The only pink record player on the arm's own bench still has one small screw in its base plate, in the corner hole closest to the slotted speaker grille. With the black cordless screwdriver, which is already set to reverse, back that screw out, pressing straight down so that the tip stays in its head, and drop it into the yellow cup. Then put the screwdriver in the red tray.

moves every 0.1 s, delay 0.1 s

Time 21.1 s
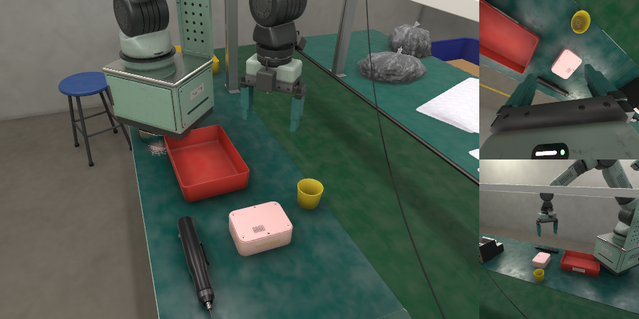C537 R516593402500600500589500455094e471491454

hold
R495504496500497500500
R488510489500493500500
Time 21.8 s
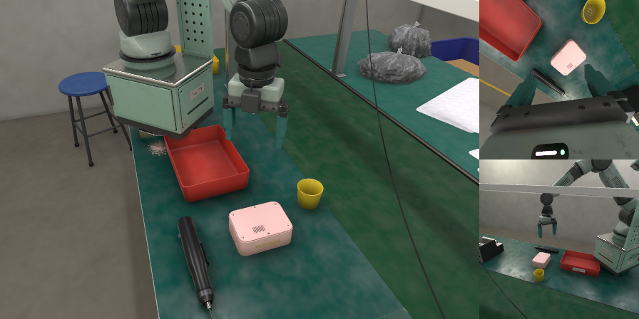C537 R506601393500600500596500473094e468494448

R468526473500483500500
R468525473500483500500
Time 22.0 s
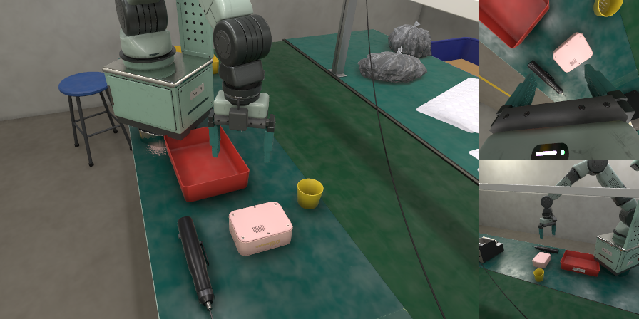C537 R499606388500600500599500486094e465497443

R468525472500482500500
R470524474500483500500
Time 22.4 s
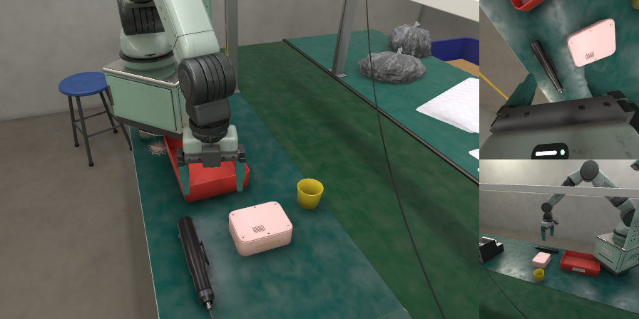C537 R485617376500600501599500512094e457505432

R477518481500487500500
R481515484500490500500
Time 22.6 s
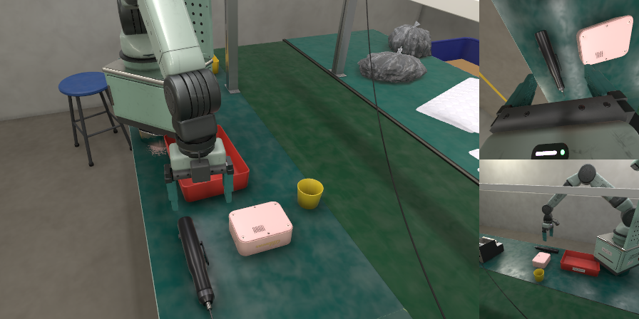C537 R480622371500600500597500523094e454509427

R489509490500494500500
hold
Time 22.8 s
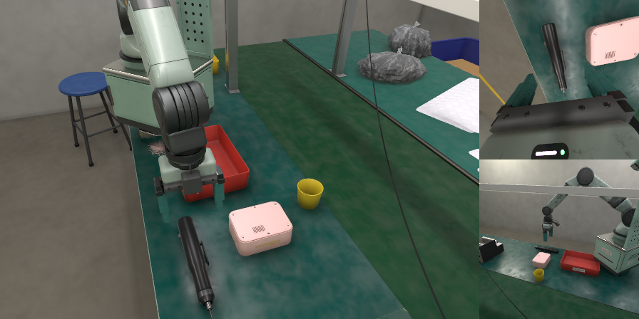C537 R476625368500600500596500530094e451512424

hold
hold
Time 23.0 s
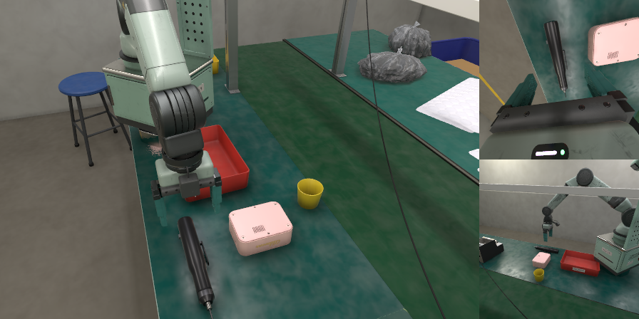C537 R476625368500600500595500531094e450513423

R500500500
R500503499500500500472
R501512496
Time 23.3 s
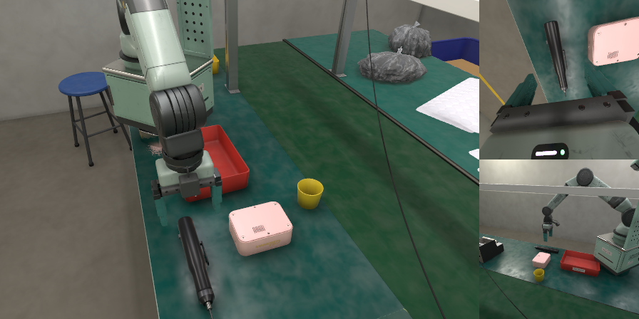C537 R476625368500600500595500531094e450513423

R502523492
R504532490
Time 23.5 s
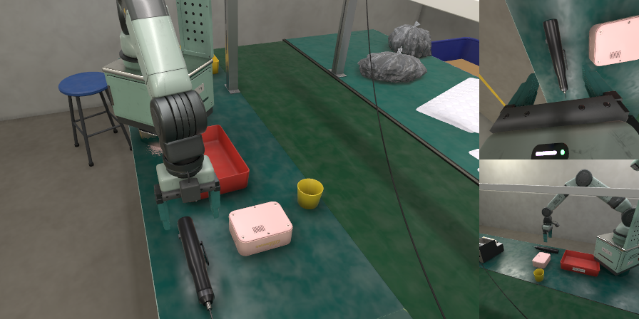C537 R476629366500600500595500531079e450515422

R504536489499499500500
R503537490
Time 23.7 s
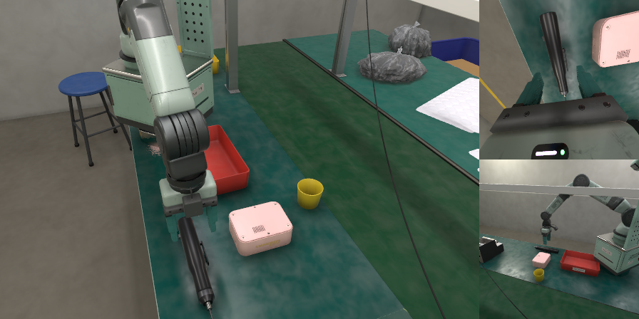C537 R477636364500600500595500531066e452521419

R502537493
R501533496
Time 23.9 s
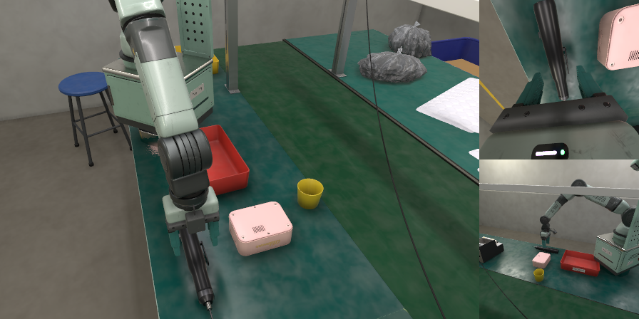C537 R477644362500600500595500532066e453528416

R501528498
R501520499
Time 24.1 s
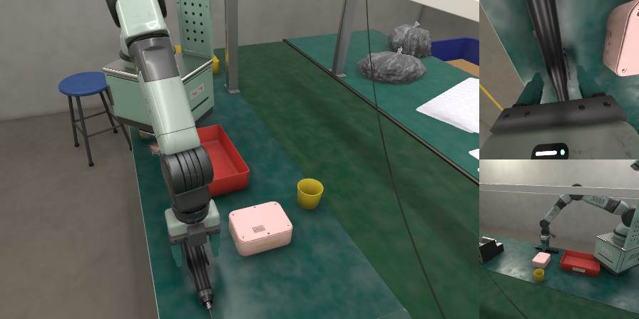C537 R478651361500600500595500532066e454534414

R500514500
R500506500
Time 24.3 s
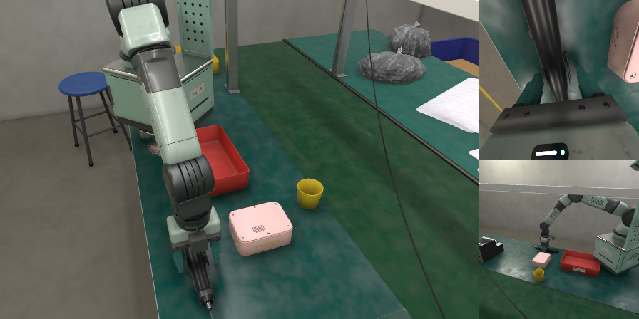C537 R478656361500600500595500532066e454538413

R500502500
hold
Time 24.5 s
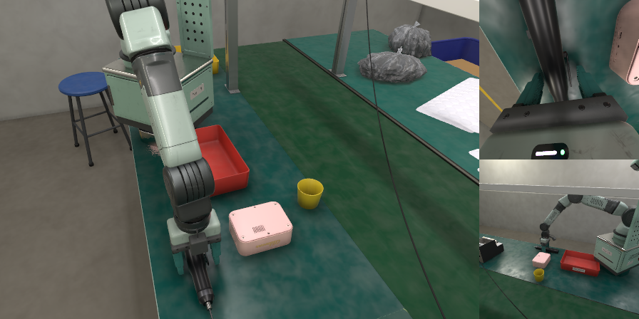C537 R478656361500600500595500532066e455539413

hold
R500500500501500500497
hold
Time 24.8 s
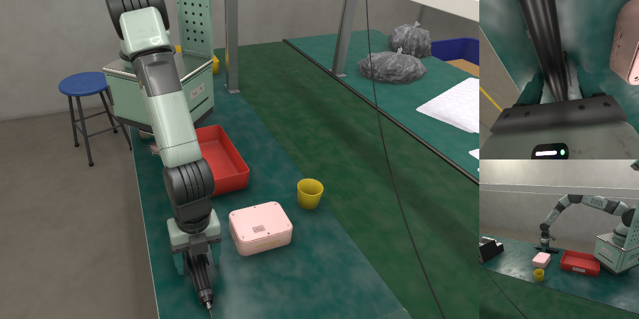C537 R478657361500600500595500532066e455539413

R500500500500500500500
R500499500499500500497
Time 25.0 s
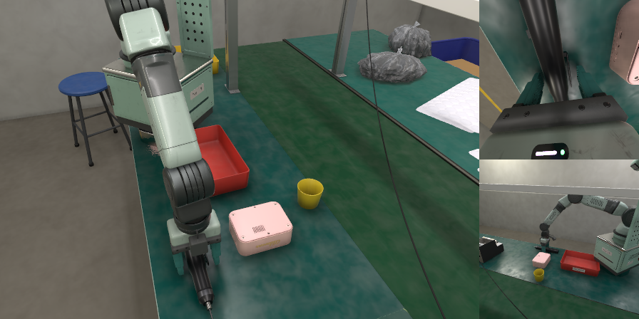C537 R478657361500600501595500532063e454539413

hold
R500500500500500500497
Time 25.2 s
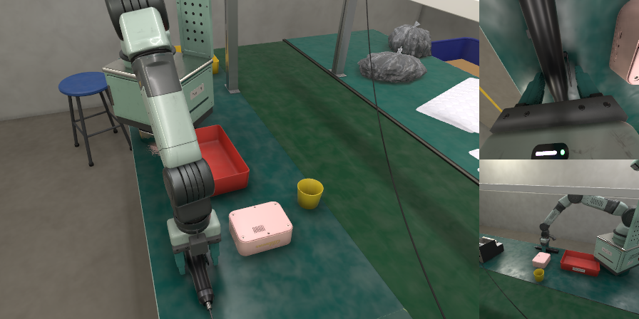C537 R478656361500600500595500532060e454539413

hold
R500500500500500500497
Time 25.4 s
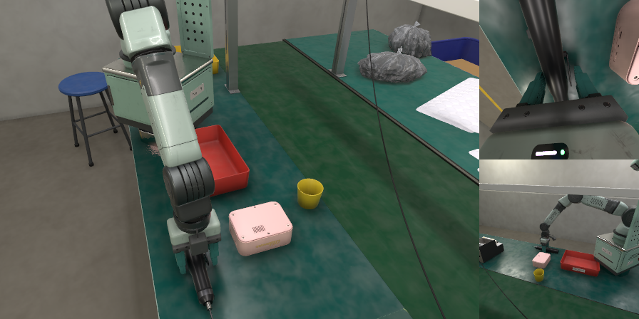C537 R478656361500600500595500532057e455539413

hold
R500500500500500500497
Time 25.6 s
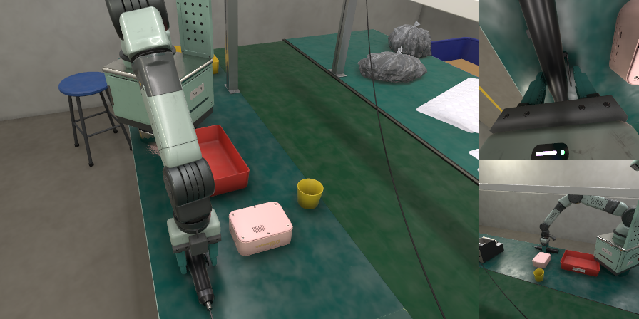C537 R478656361500600500595500532054e454539413

hold
R500500500500500500497
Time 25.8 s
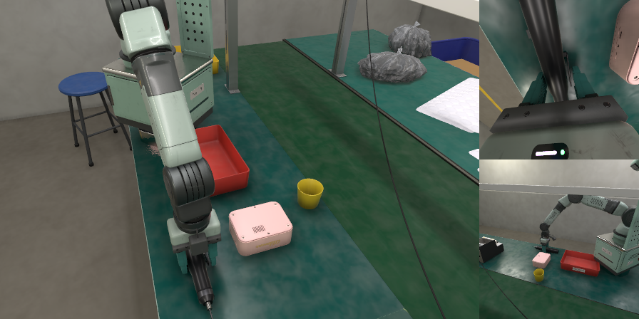C537 R478656361500600500595500532051e455539413

hold
R500500500500500500497
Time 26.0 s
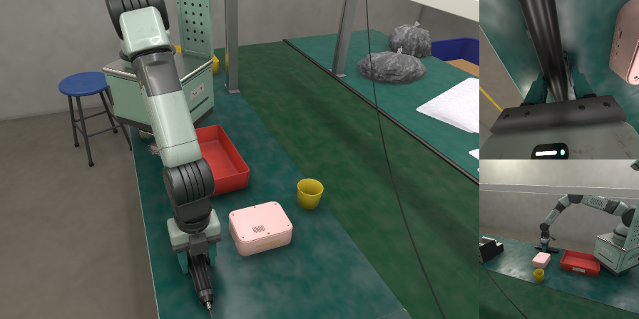C537 R478656361500600500595500532048e454539413

hold
R500500500500500500497
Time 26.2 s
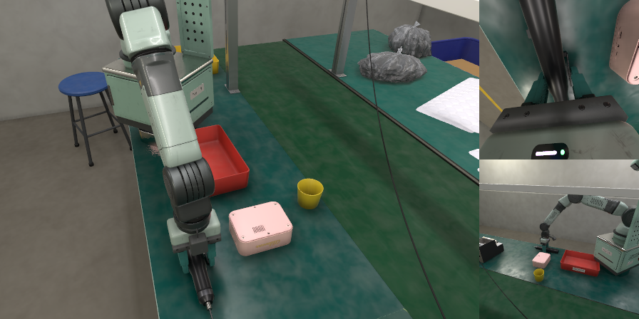C537 R478656361500600500595500532045e455539413

hold
R500501501500500500497
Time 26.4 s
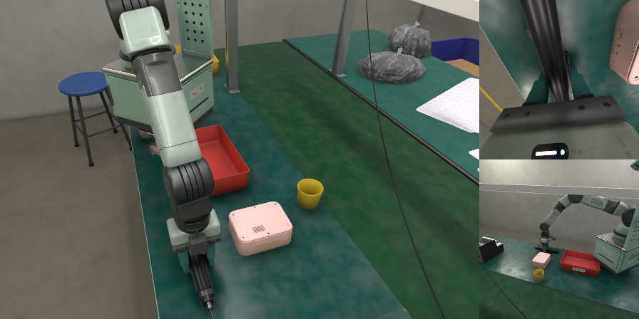C537 R478656361500600500595500532043e454539413

hold
hold
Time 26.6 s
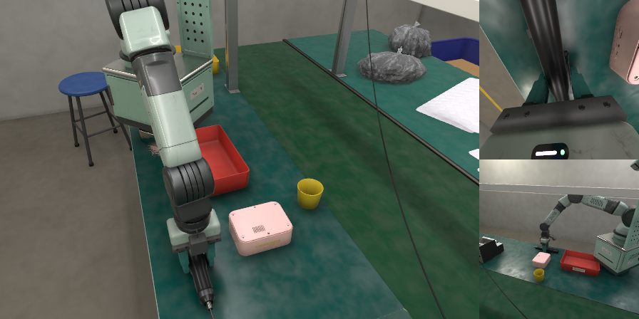C537 R478656361500600500595500532043e454539413

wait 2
R500486501502501499500
R500470501503502499500
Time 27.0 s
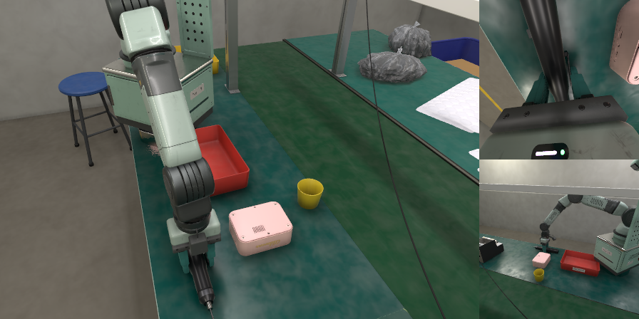C537 R478656361500600499595500532043e455539413

R501455499504503498500
R502447501506504497500
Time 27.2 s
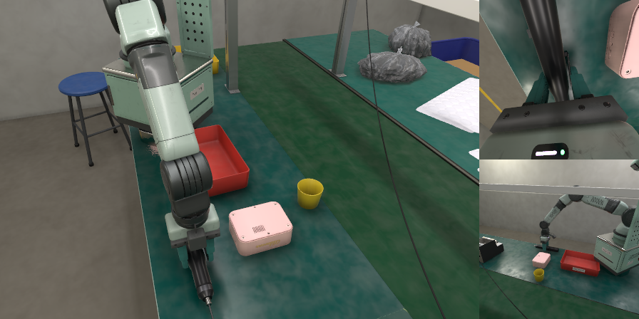C537 R478651362501600502595499530043e453535414

R503446502508506496500
R506452503511508495500
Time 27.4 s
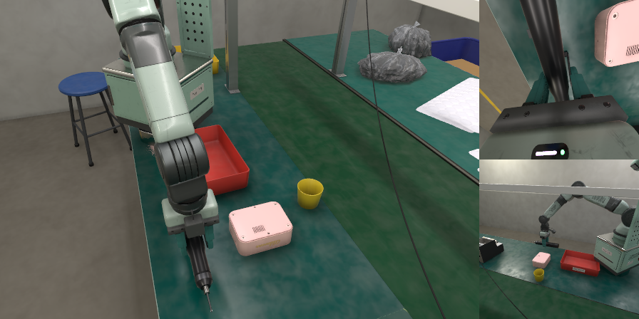C537 R478639362503600506596496527043e451528415

R507466504513509495500
R509480504514510494500
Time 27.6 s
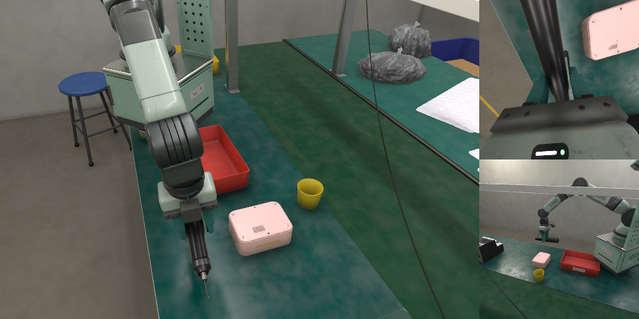C537 R479629363507599514597490521043e448525417

R510488505515511494500
R511490505515511494500
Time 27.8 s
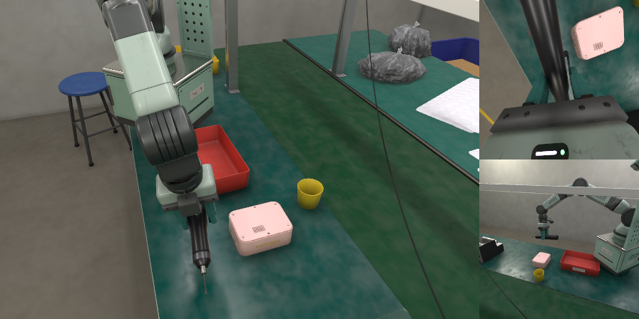C537 R481624364513596523598484512043e447527415

R510491505515511494500
R510491504515511493500
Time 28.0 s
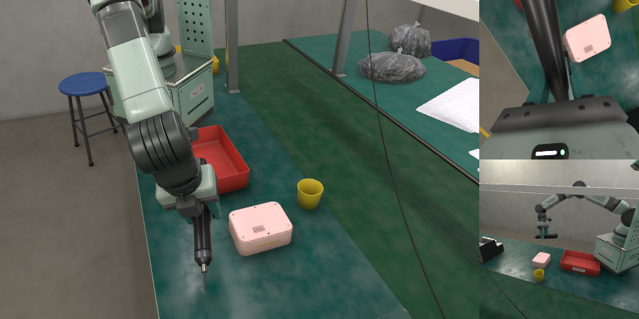C537 R484622365519593533598479502043e446531414

R511491504514510493500
R511491504514510494500
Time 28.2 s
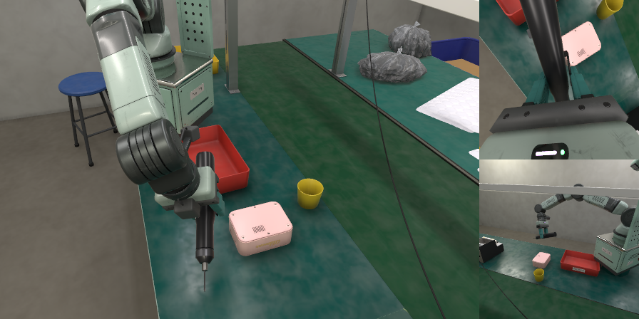C537 R486620366527587541596474491043e444536412

R510490504515511494500
R510490503515511494500
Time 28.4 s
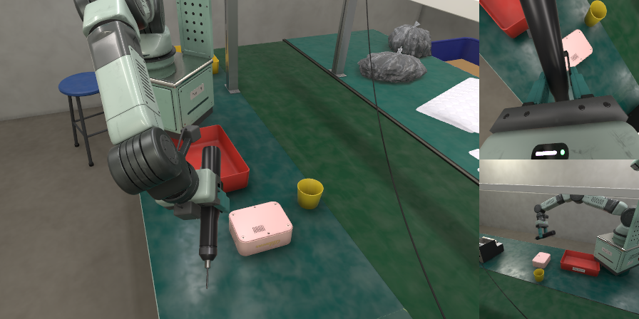C537 R488618367534581547594471481043e444540411

R511490503514511493500
R511490504514510493500
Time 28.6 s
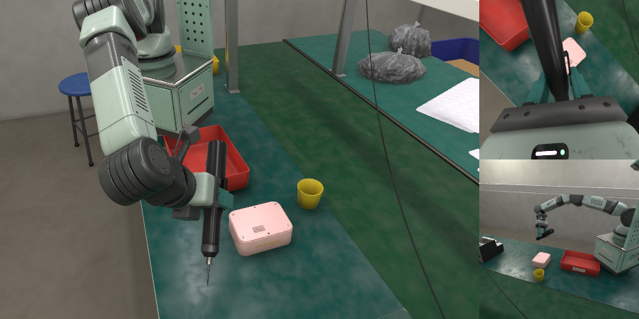C537 R490616367542573553590470469043e443545409

R510489503515510494500
R510489502515511494500
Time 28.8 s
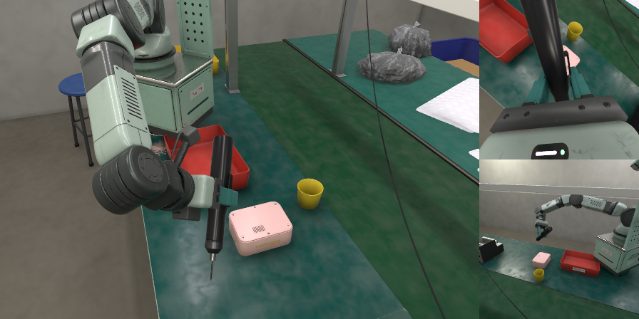C537 R493614368550565557586469459043e441548409

R510490502514511494500
R511490502514510493500
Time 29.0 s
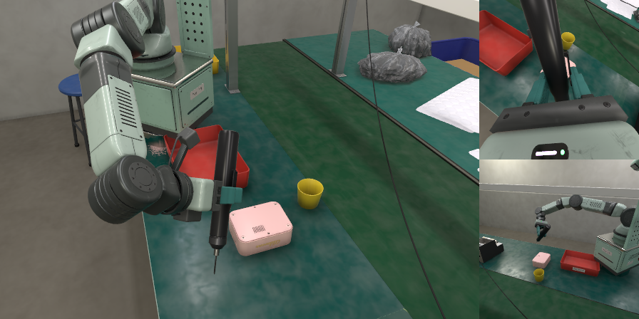C537 R495612369558556559581471449043e440552408

R511490502514510493500
R510489502514511494500
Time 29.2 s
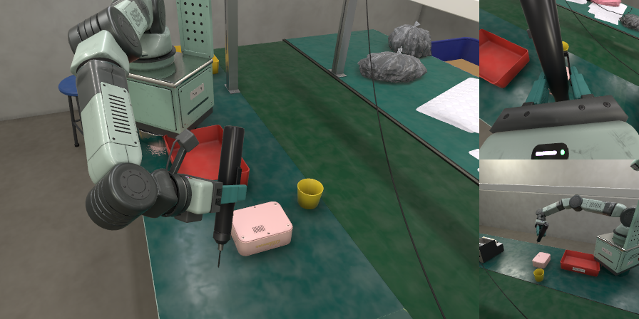C537 R498609369565547560575473440043e439554408

R510489502515511494500
R509489501515510493500
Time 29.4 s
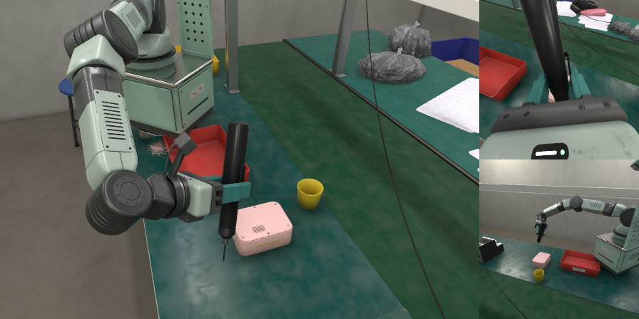C537 R500607370572537559568477431043e436555408

R509489501514510494500
R510489500514511494500
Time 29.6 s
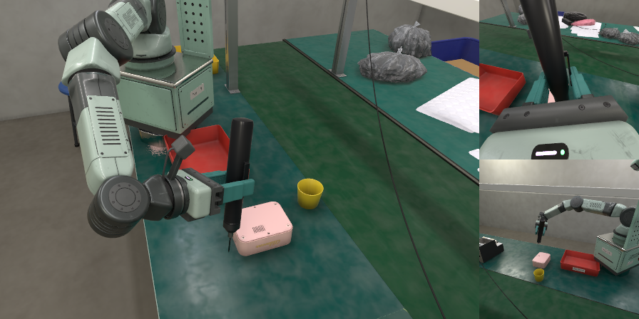C537 R502605370578526556561482423043e434555408

R509489500514511494500
R508492500513510494500
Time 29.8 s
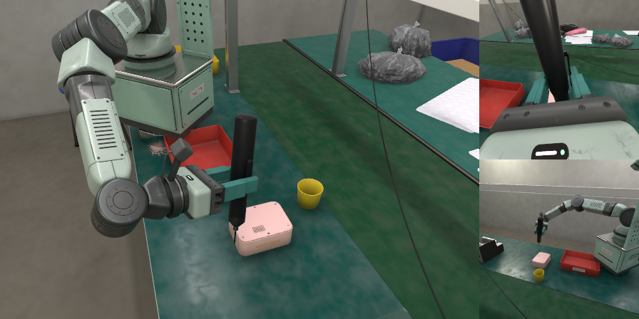C537 R504602370584517552554488417043e431555408

R507498500511508495500
R506505500510507495500
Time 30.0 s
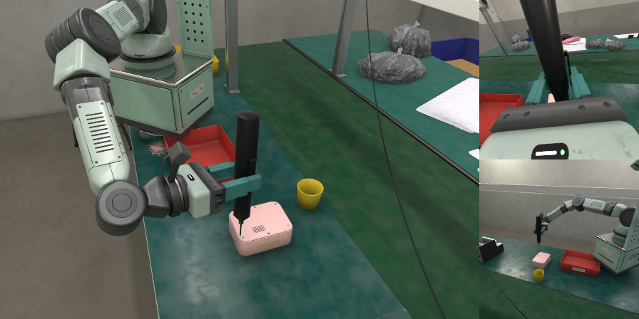C537 R506601370588508546547494412043e428554408

R504512500506504497500
R501515500
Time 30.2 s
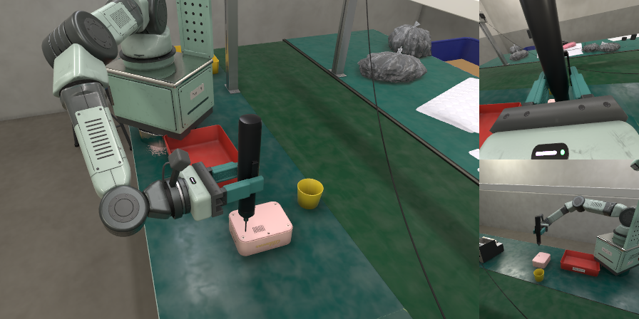C537 R508602370591502542542500409043e426556408

R500510500
R500503500
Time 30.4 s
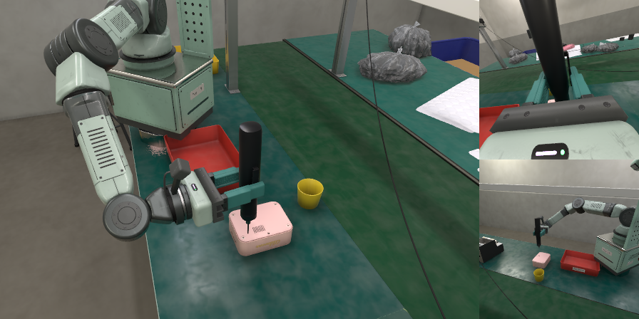C537 R508605370591500541541501409043e427559408

hold
hold
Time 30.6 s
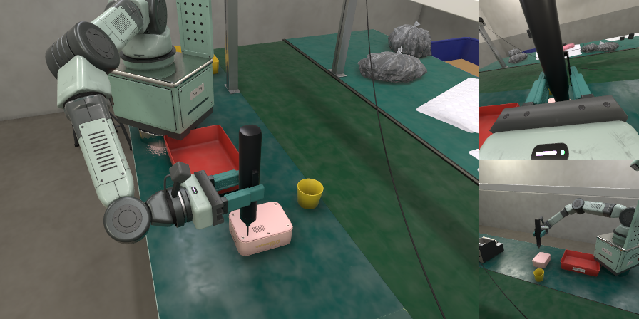C537 R508606370591500541541501409043e427560408

hold
R495502501
R491504501
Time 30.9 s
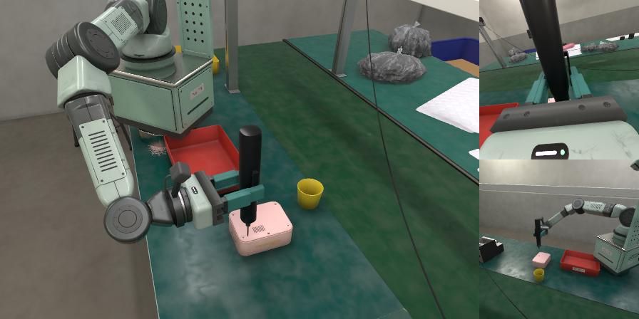C537 R508606370591500541541501409043e427560408

R493504501
R498503501
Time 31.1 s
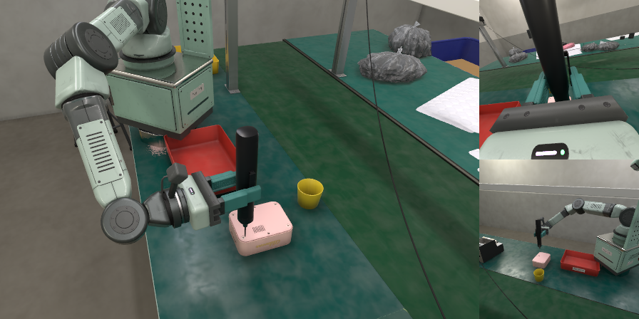C537 R506607370591500541541501409043e426560408

R500501501
hold
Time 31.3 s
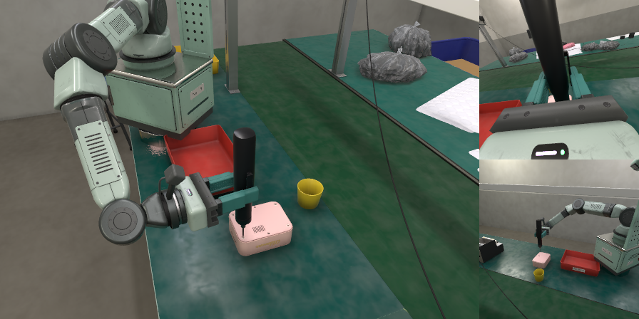C537 R505608370591500541541501409043e425561408

hold
hold
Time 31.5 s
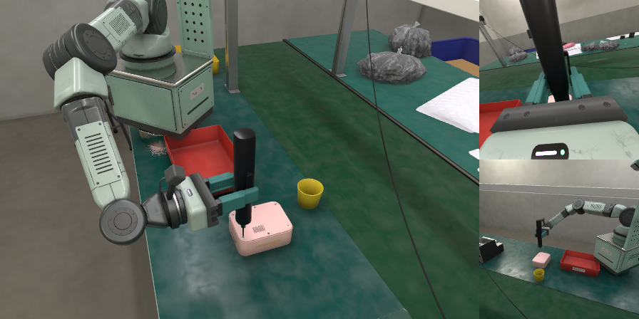C537 R505608370591500541541501409043e425561408

hold
R500500500
R500501501
hold
R500501501
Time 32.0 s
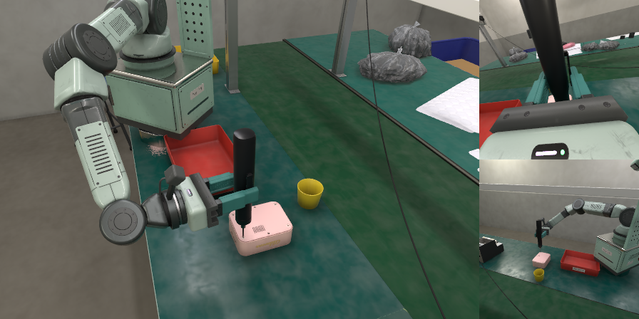C537 R506608371591500541541501409043e425561408

R500501501
R500501501
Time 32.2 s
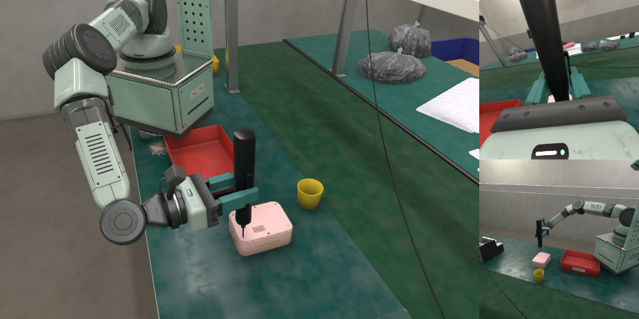C537 R506608371591500541541501409043e425561408

R500501501
R500501501
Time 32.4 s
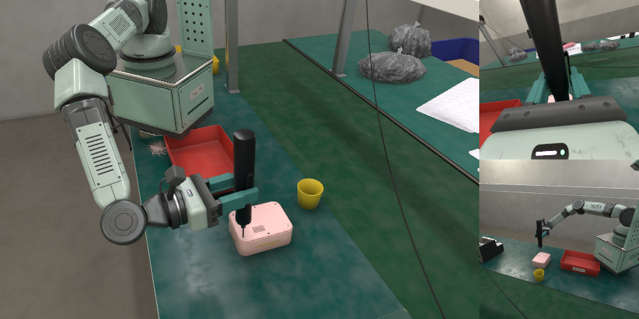C537 R505609371591500541541501409043e425561408

R500501501
hold
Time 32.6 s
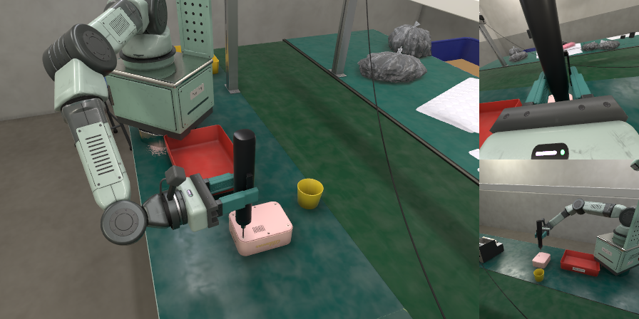C537 R505609371591500541541501409043e425561408

hold
R500501500
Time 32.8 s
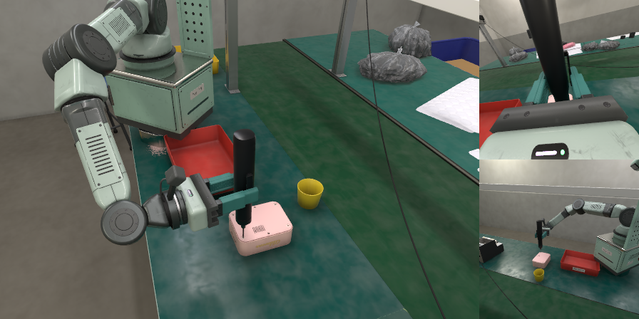C537 R505609371591500541541501409043e425561408

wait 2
R500501500500500500490
R500502500500500500490
R499502500500500500490
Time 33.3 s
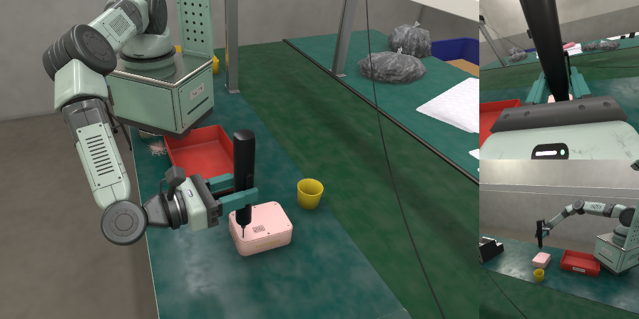C537 R505609371591500541541501409043e425561408

hold
R499502500500500501490
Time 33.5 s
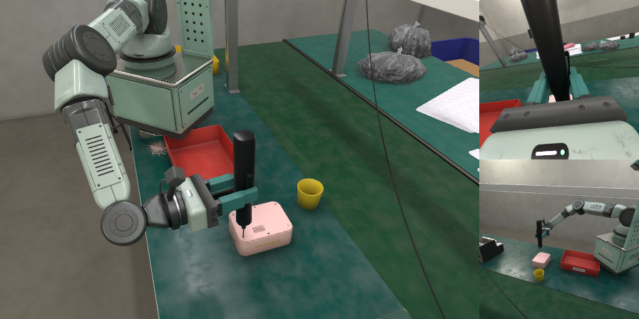C537 R505609371591499541541501409040e425561408

R499502500500500501490
R499502501500500500490
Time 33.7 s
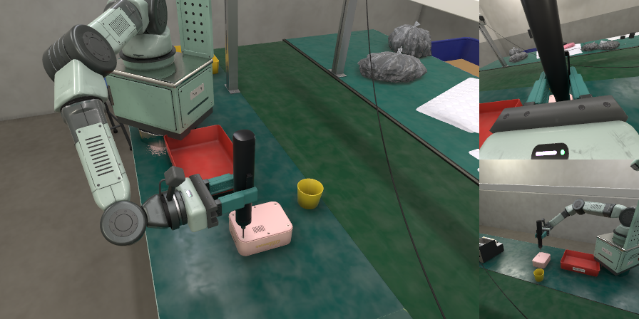C537 R505609371591500541541501409040e425561408

hold
R500503500
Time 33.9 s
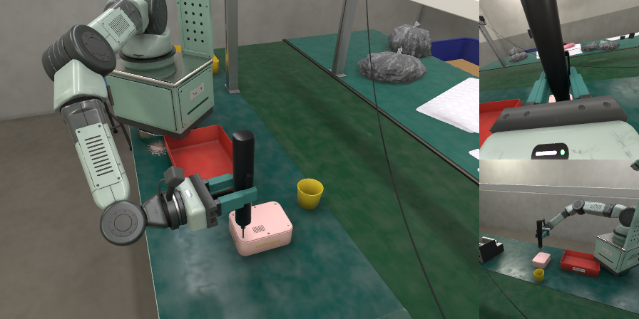C537 R505609371591499541541501409040e425561408

R500503500
hold
